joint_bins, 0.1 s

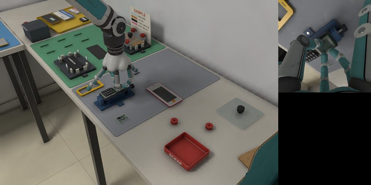R joints -36 53 85 0 41 102, 547 359 63, 0 0 -100, 40 -91 0, 25, tips 0 -21 146, 104 -33 137, 12 16 146, -12 16 146, -112 -37 130. Torso joints 746. Camera 464 -504 706, 14 77 -62, 98 -21 -3

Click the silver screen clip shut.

128 126 129 128 129 128 41 128 128 128 128 128 128 128 128 128 128 128 128 128 128 128 128
